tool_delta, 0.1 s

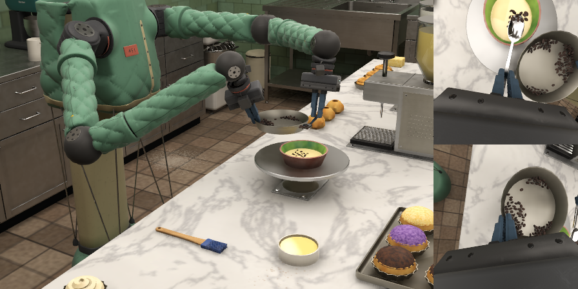R 106 607 1714, 37 88 29, 93 -34 -16, 3. L 291 586 1686, -12 97 -22, -88 0 47, 9. Camera 785, -1 37 93, 100 2 0

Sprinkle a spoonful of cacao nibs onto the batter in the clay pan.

R520482498499500500497 L502494505504490501493
